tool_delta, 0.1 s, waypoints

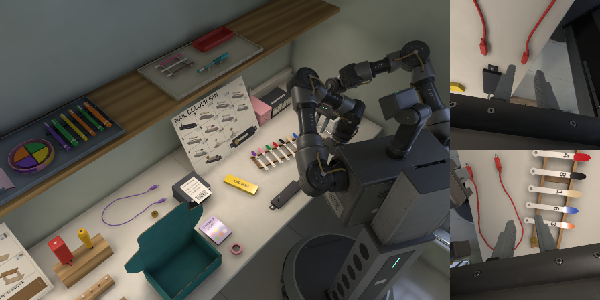R 424 1140 1167, -22 94 -26, -76 0 65, 30. L 444 1210 994, -28 88 -37, 78 -1 -62, 30. Base. Camera 2030, 0 74 67, 100 0 0

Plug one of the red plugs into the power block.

R501501503499500502500 L503500500501501501500 B500500500
